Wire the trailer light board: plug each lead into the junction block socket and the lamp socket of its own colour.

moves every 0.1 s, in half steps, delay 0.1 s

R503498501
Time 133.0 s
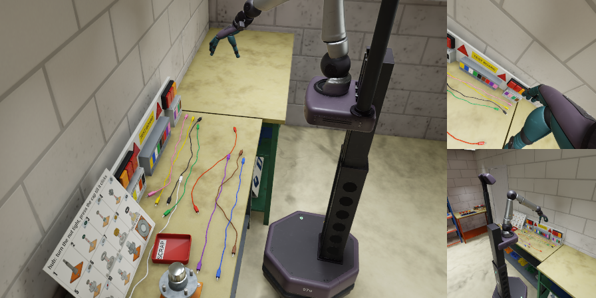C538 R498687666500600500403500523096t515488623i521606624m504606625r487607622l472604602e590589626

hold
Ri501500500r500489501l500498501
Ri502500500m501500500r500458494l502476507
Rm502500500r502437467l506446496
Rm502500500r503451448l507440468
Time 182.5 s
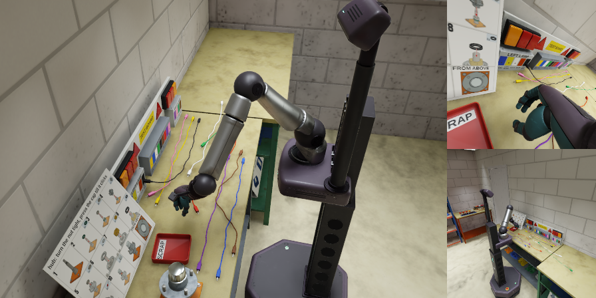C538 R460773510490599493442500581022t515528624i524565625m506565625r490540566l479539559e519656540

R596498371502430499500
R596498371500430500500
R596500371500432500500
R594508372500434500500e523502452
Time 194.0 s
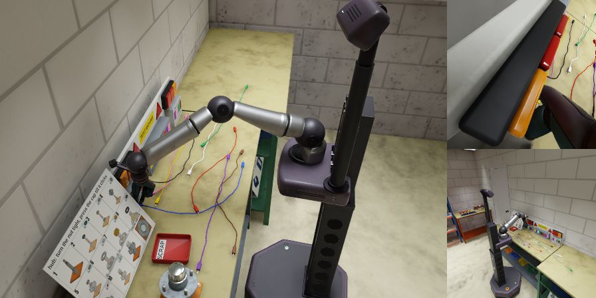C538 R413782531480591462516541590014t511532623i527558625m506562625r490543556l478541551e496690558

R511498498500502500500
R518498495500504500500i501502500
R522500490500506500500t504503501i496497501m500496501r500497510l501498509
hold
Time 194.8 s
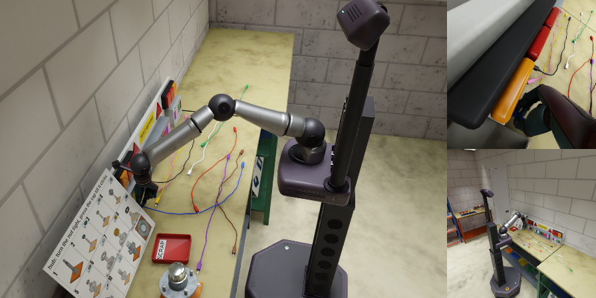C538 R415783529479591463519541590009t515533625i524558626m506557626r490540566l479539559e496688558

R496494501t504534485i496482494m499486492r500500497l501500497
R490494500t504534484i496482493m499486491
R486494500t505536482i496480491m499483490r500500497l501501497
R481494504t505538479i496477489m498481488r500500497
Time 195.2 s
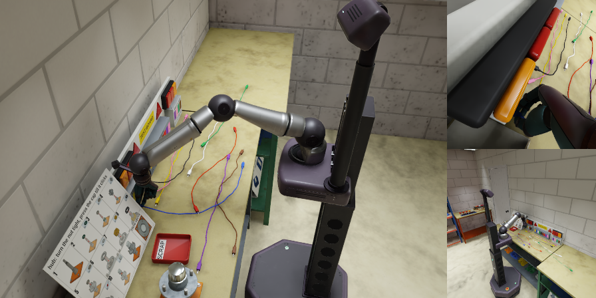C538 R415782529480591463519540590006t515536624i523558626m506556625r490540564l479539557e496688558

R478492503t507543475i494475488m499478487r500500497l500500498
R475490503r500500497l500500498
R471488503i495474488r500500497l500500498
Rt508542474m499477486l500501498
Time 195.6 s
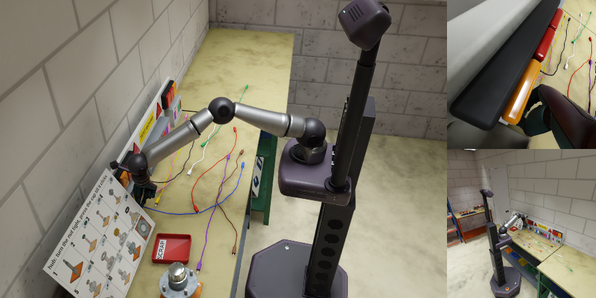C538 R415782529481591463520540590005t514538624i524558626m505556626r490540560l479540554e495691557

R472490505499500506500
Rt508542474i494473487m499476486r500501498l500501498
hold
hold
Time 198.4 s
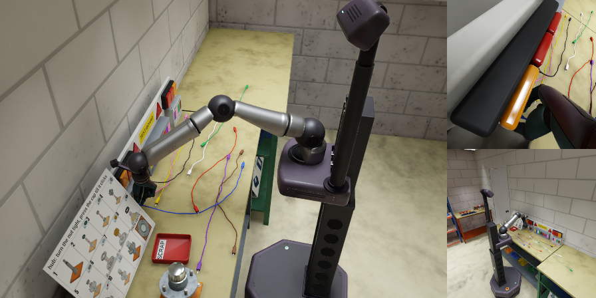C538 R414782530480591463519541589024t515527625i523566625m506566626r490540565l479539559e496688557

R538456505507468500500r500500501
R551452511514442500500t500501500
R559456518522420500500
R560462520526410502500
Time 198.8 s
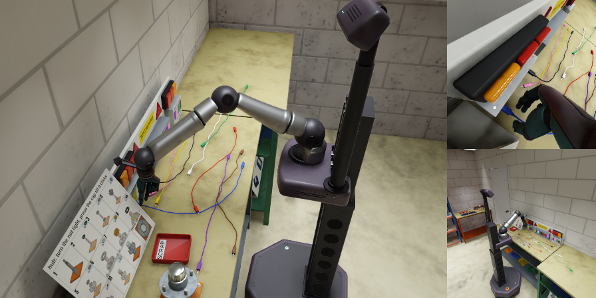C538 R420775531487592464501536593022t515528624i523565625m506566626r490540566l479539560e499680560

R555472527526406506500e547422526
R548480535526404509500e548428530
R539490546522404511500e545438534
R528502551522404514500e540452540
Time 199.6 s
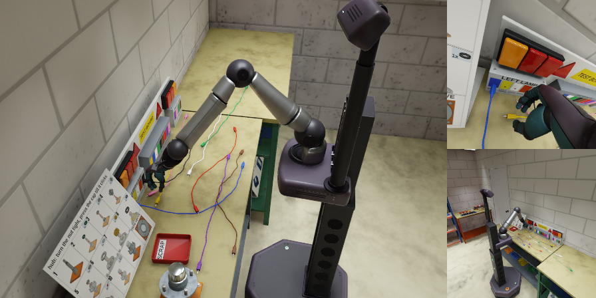C538 R431774544501599487413507549022t515529624i523565625m506566626r490540566l479539560e512661571

R505544528505450511500
R503536522503470508500
R503522515501486504500
hold
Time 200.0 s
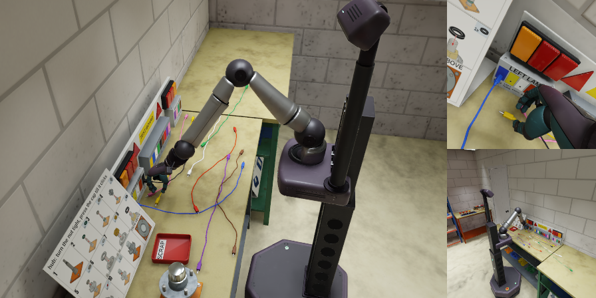C538 R431782549498599490403500523022t515529624i523565625m506566626r490540566l479539560e512662574

hold
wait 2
R499506498500498500500
R497514495500494500500
R492530491500490500500
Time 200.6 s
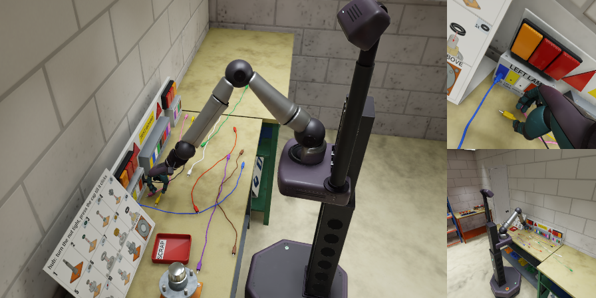C538 R431783549498599490402500522022t515529624i523565625m506566626r490540566l479539560e511663574

R489540491500486500500
R490546490
R493540493
R498530497
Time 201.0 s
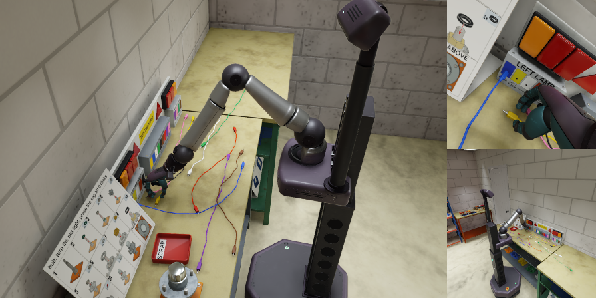C538 R429788547499599490401500515022t515529624i523565625m506566626r490540566l479539560e508668575

R500520500
R502512499
R503508501t500505500i500495500m500494500
R503504501
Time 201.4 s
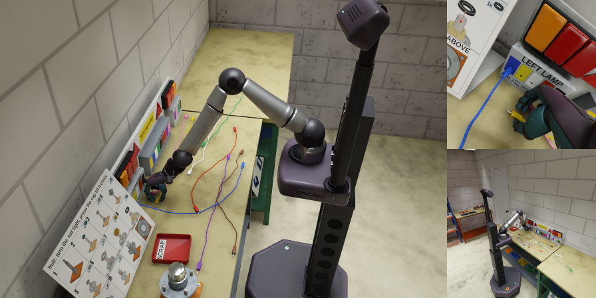C538 R429793547499599490401500515022t515529624i523565625m506566626r490540566l479539560e505672576

Rt500505500i500495500m500494500
Rt500505500i500495500m500495500
R504502502t501510497i499495498m500495498r500500499l500500499
Rt503523490i498489495m499490494r500500497l500500498
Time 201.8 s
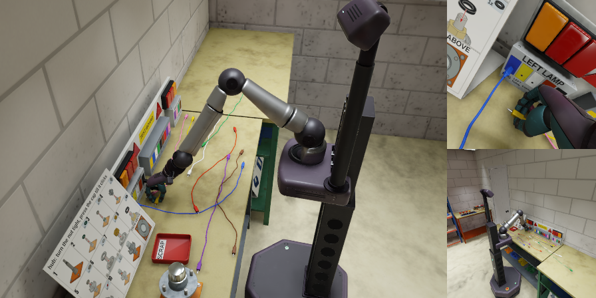C538 R429793547498599490401500515011t515534625i524560626m506559626r490540566l479539560e505672576

Rt503529487i498487494m499487493l501500497
Rt503525489i498488495m499489494r500500497
Rt503527488i498486495m500487494r500500497l501501497
Rt503526488r500500497
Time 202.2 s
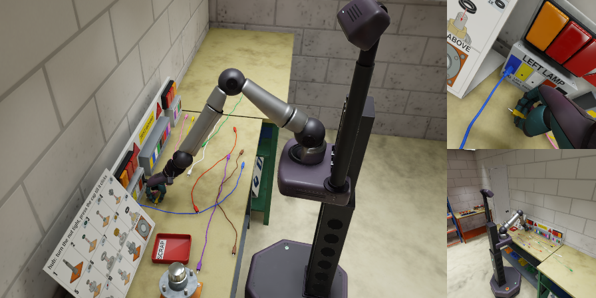C538 R429794547498599490401500515007t515536624i523559625m506558624r490540563l479539557e505672577

Ri498487495m500488494r500500497l500500498
Rt502524489r500501497l500500498
Rt502523490i497488495m498489495l500500498
Rt502522491i498489496r500501498l500501498
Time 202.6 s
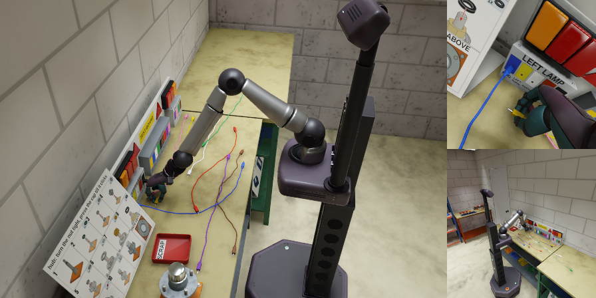C538 R429794547498599490401500515007t515536624i524558625m507558624r490541559l479540553e505672577

Rt502521491m499490495r500501498
Rl500501499
Rr500501499l500501499
hold
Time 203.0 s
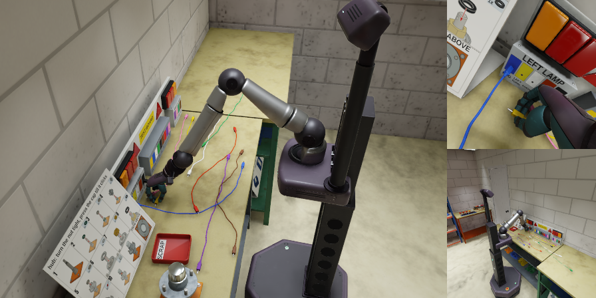C538 R429794547498599490401500515007t515536624i524558625m507558624r490542557l478541552e505672577

hold
R505488497497506499500
R507476493496514498500
R511466488491534497500
R511462485487554495500
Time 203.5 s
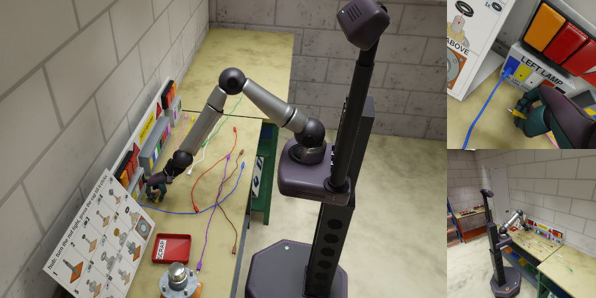C538 R429792546499599488402501519007t515536623i524558625m507558624r490542556l478542551e506671576

R514464481481570494500
R512466479478578493500
R514468478477580494500
R512470479476582497500
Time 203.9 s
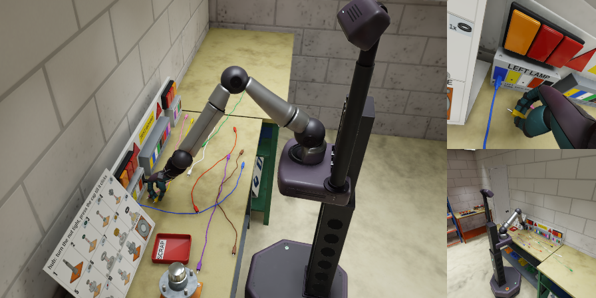C538 R431785542495597478419509558007t515536623i524558625m507558624r490542556l478542551e508667570

R509474477476582500500
R502476479477582501500t503522491r499501499
R495480479479582505500
R490484482478582508500
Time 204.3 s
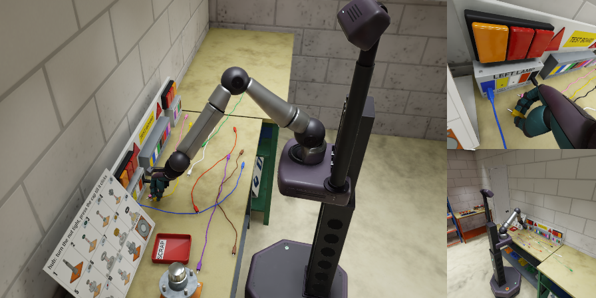C538 R431781538482594470454519587007t515536623i524558625m507558624r490543556l478542551e508666566

R487492485480584509500
R483498490481582511500
R481504494485574513500
R481510496489564512500
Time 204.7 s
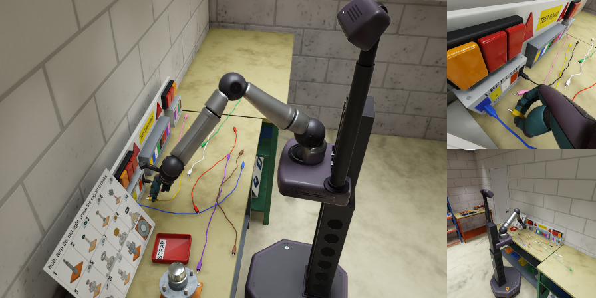C538 R428780536465589472491526596007t515536624i524558625m507558624r490543556l478542551e506669562

R480514499492544510500
R481516501495528506500
hold
R495506503
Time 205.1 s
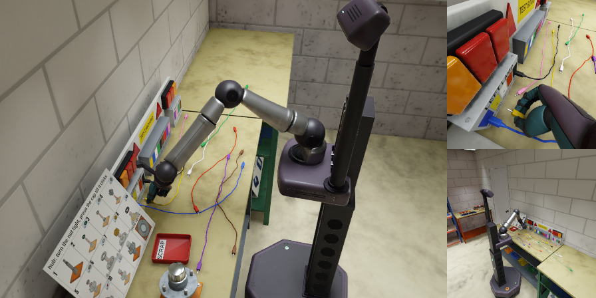C538 R424783536454586479514531594007t515536623i524558625m507558624r490543556l478542551e503674558

hold
hold
hold
R493494505498496487500
R486492507496492473500
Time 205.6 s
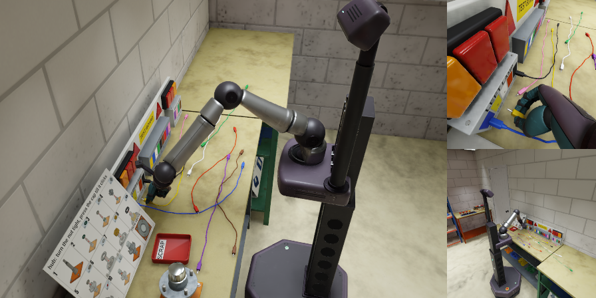C538 R423783536455587479514531594007t515536623i524558625m507558624r490543556l478542551e502675558

R476488511494488460500
R473490514493486454500
R475490510492488460500
R480492509494492470500
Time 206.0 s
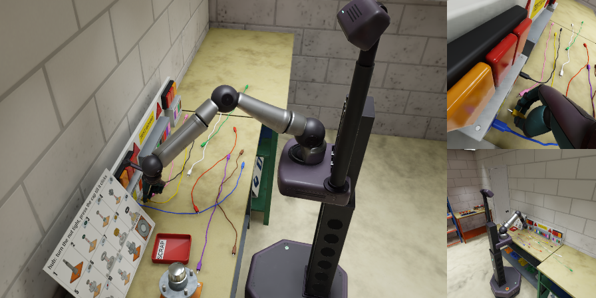C538 R420782537474593474515530594007t515536624i524558625m507558624r490543556l478542551e499681561

R486494505496494483500
R491496504
R494498502
R497498502
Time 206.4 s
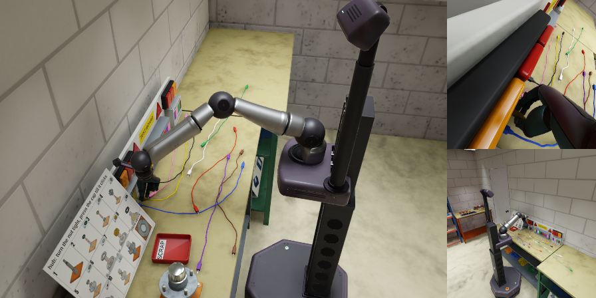C538 R418782538485595471515531594007t515536624i524558625m507558624r490543556l478542551e496688562

R498498501
R499498503
R498498501
R497498502
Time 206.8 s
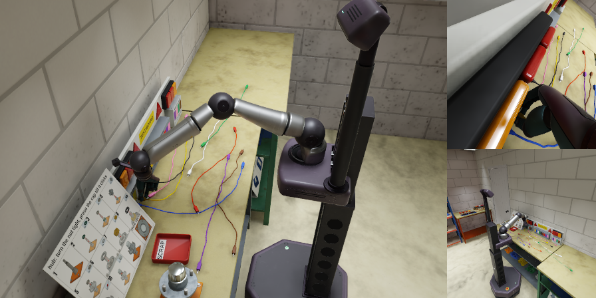C538 R417782538485595471515531594007t515536624i524558625m507558624r490543556l478542551e496689562

R495498503
R495498503
hold
hold
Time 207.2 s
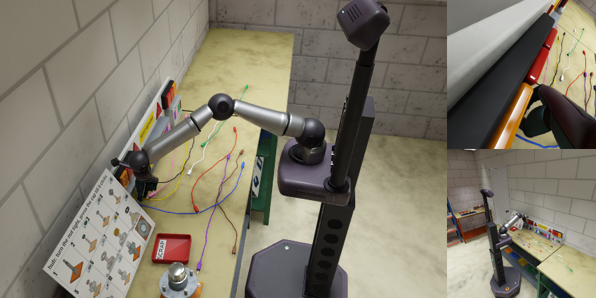C538 R416782538485595471515531594007t515536623i524558625m507558624r490543556l478542551e496690561

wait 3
R497498502499502503500t506533483i496483492m498484492
R492498503501502504500t507539477i496479490m498480489
R486496505502502506500t508541476i496478489m498479489
R484496509501502504500i500477489
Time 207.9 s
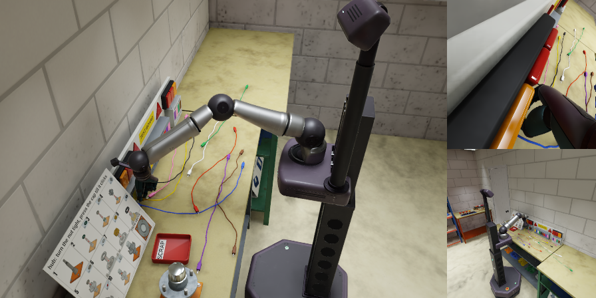C538 R415782538484594471515531594006t514537623i520558625m506558624r490543556l478542551e496690561

R481496511i502477489m501481490
R481494511
R482496510
hold
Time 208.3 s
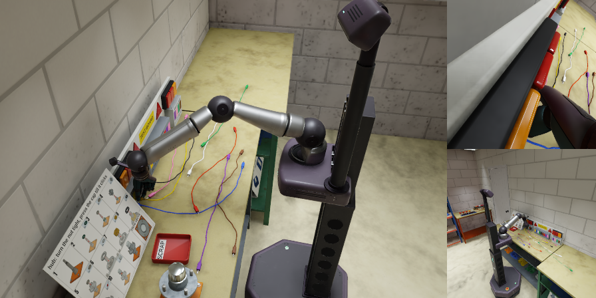C538 R413782539483594472516531594006t513536623i521558625m504557625r490543556l478542551e495692560

R490494507
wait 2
R493494505
R499496503
R504496502
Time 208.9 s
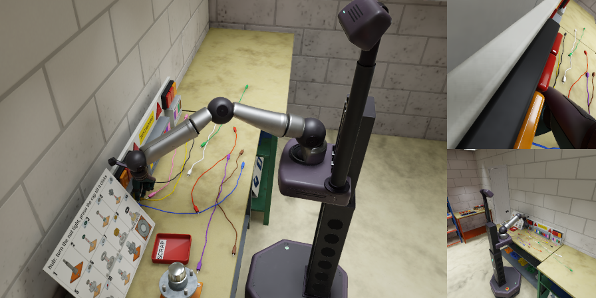C538 R413782539484594472516531594006t513536623i521558624m504558625r490543556l478542551e495693560

R507498500t507532484i499483493m501485492
Rt502512496i500494498m500495498
R503498501t499499500i499501500m499501500
R501498502t499497500i499503500m498503500
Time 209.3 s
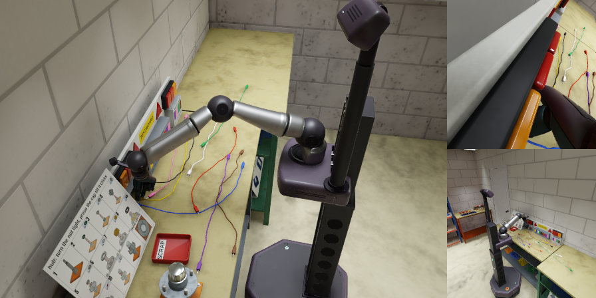C538 R413782538483594472516531594007t515536624i522558625m506558625r490543556l478542551e495691561

Rt499496500i499505500m499504500
Rt500493500i501507500m500506500r500498504l500499504
R504496502t501495500i502504500m501504500r500499503l500499503
R512482504i502501500m502502500r500498506l501498506
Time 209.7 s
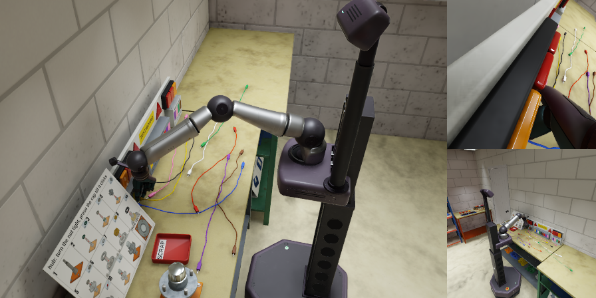C538 R413782538482594472516531594020t513529624i521565625m504564625r490542558l478541553e495691561

R527466511500496500500r500500504l501500503e515456511
R555452535504480499500i501500500r500500504l500500503
R580448564509458499500r500500502l500500502
R596460594514432500500t501500501r500500502
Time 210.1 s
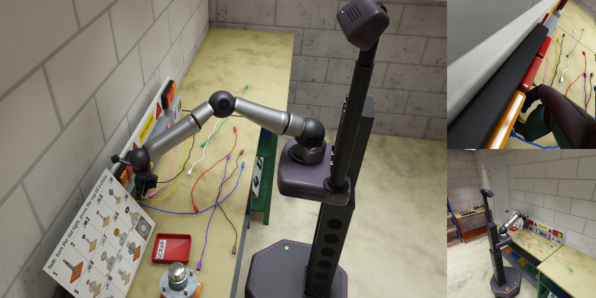C538 R416778540483594472513531594022t514528624i523565625m506565625r490541563l478540557e497685563

R597476613518414502500r500500502
R594490622521402502500l501500501
R592496623521398505500r500499501
R591498624520398508500l501499501
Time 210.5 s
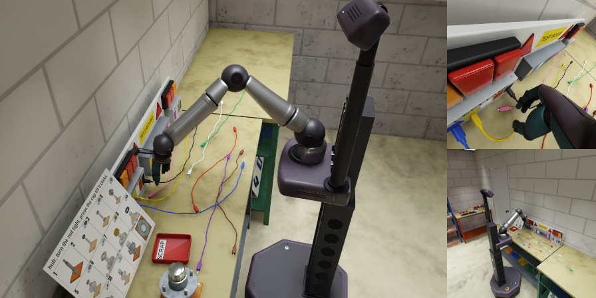C538 R431773556493597476472522594022t515528624i524565625m506565625r490541565l478540559e510666577

R592500623520400511500
R587504615516406513500
R582510604514412513500
R575524591509422513500e567494590
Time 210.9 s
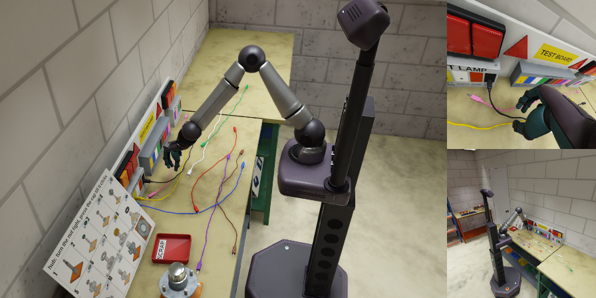C538 R446773577499599485425509565022t515528625i524565625m506565625r490540566l479539560e525654589

R569544579507432510500e560532629
R558552562503450508500e552556639
R541544545502470506500e540554611
R524528527501486504500e527538567
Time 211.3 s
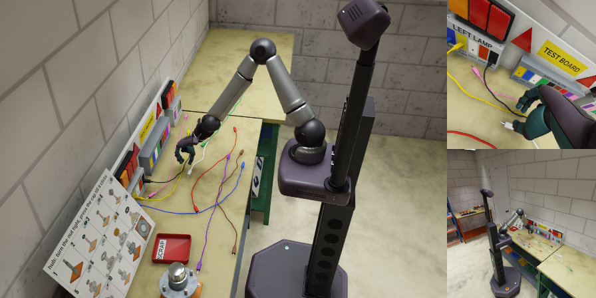C538 R457779591499599489405502531022t515528625i524565625m506565625r490540566l479539560e535656606

Re513520533
hold
hold
hold
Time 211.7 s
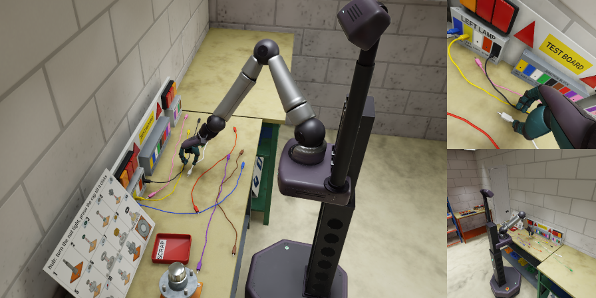C538 R460783594498599490403500525022t515528625i524565625m506565625r490540566l479539560e538661614

hold
hold
hold
R501498497
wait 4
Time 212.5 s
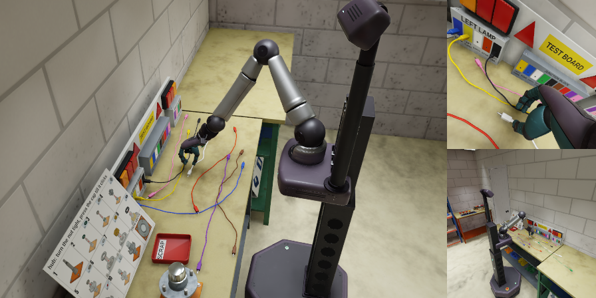C538 R460782594498599490403500525022t515528625i524565625m506565625r490540566l479539560e538661614

R502506496500498500500
R500514493
R498530487500494500500
R497540482501494502500
R499546484
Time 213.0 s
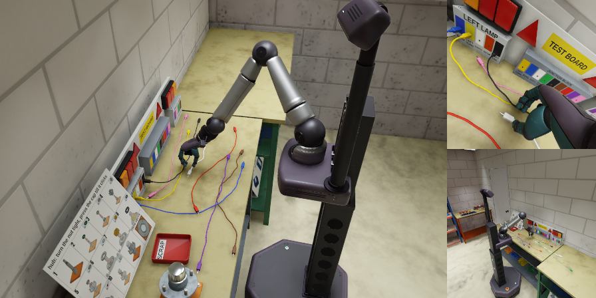C538 R459785593498599490403500523022t515528625i524565625m506565625r490540566l479539560e537663615

R499542488
R501532494
R502520496
R502510499
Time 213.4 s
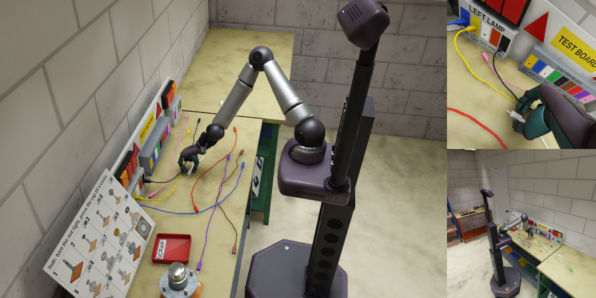C538 R459792591497599490402500522022t515528625i524565625m506565625r490540566l479539560e534671620

R502506499t500506500i500495500m500496500
R502504499i500491500
Rt500506500i500496500m500495500
R503502501t500505500i500496500m500495500
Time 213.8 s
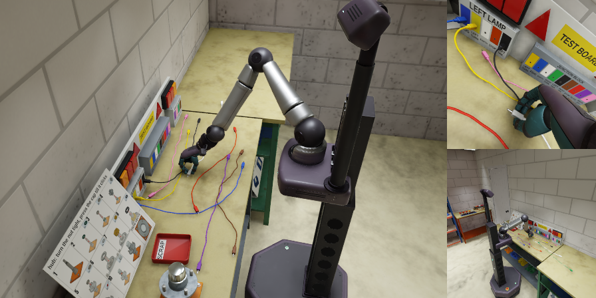C538 R459793591497599490402500522012t515533625i524559625m506561625r490540566l479539560e534672621

Rt500501499i500499500m500501500
Rt501515494i498492497m500495497r500500499l500501499
Rt503528487i497486494m499489494r500500497l500500497
R502500499t504531485i497484493m499486493l501500497
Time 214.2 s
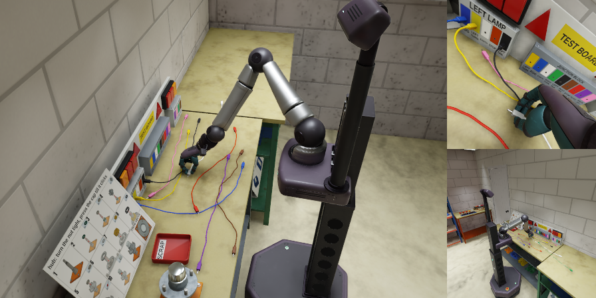C538 R459794591497599490402500522008t515536624i523558625m506560624r490540565l479539559e534673621

Rt505531485i497483493m499485493r500500497l501500497
Rt505532484i497482492r500500497l501501497
Rt505531485
Rt505529486i498483493m499486493r500500497l500500498
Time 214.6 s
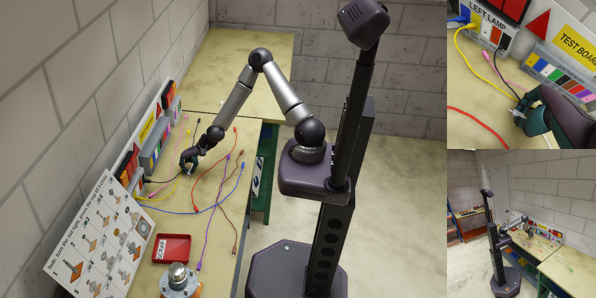C538 R459794591497599490402500522007t515537623i523558625m506559624r490540561l479540555e534673621

Rt504528487i498484493m499487494l500500498
Rt504526488i498485494m499488494r500501497l500500498
Rt504525489i498486495m499489495l500501498
Rt504524490r500501498
Rt503524490i497487495r500501499l500501499
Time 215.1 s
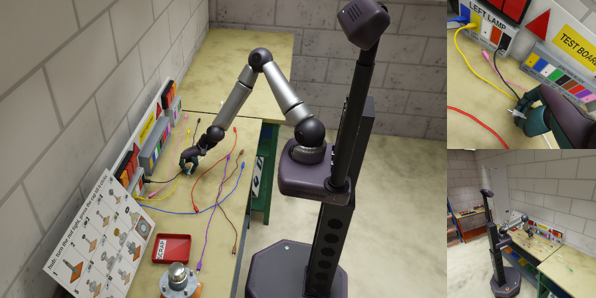C538 R459794591497599490402500522007t515537623i524558625m507559624r490541557l478540552e534673621

Rt503523491m499490496l500501499
Rt503522491i497488495r500501499
R502490499t503521492m499491496r500501499
R502474499t503520492i498489495r499501499
